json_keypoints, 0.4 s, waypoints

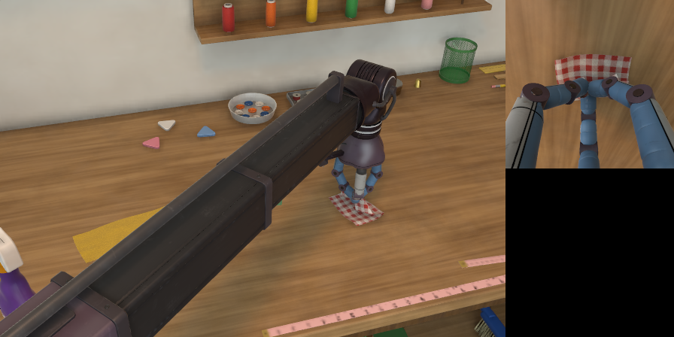R 960 -96 839, 0 0 -100, 90 43 0, 0, tips 0 -9 144, 5 3 142, -8 3 142. Camera 84 -362 1580, 69 39 -60, 49 -87 0
{"arm": {"points": [959.7, -96.0, 958.9, 950.5, -100.3, 838.9, 968.7, -91.7, 838.8], "thumb": [0.0, -9.2, 143.8], "index": [5.4, 3.0, 141.6], "middle": [-8.3, 2.9, 142.3]}}

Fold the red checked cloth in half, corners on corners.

{"arm": {"points": [959.8, -95.7, 940.6, 939.6, -105.2, 820.6, 979.7, -86.3, 820.6], "thumb": [0.0, 14.7, 126.8], "index": [-20.6, -11.5, 118.6], "middle": [20.3, -11.8, 118.3]}}
